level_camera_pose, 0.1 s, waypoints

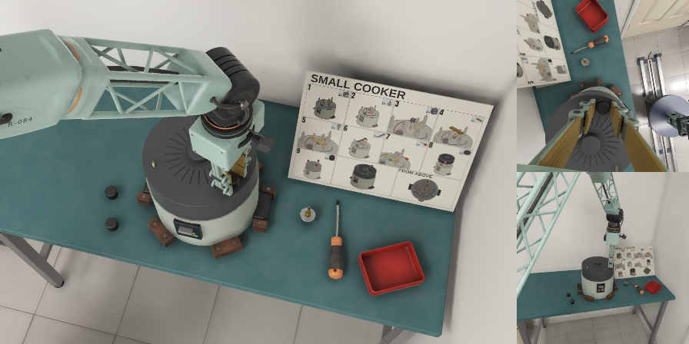R -51 1128 538, 0 100 0, -55 0 -83, 39. Base. Camera 2141, 0 90 44, 100 0 0
R487782385500600500445500417039 B500500500

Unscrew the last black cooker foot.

R487782384500600500415500448039
